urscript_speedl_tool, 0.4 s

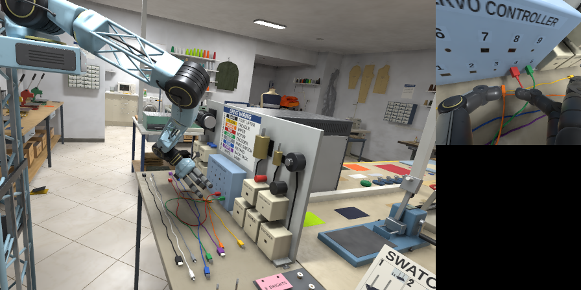R -5 485 1106, 79 61 -8, 8 -24 -97, 23, tips 0 -24 158, 30 122 160, 0 22 160, -30 122 159. Base. Camera 565, 3 24 97, 99 -11 0

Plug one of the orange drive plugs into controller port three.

speedl(in_tool([-0.035, -0.008, 0.050, -0.15, -0.10, 0.35]), a=5)
rq_move(216)
set_thumb([0.000, 0.000, 0.000])
set_index([0.000, 0.000, 0.000])
set_middle([0.000, 0.000, 0.000])
set_ring([0.000, 0.000, 0.000])
set_base([0.000, 0.000, 0.000])
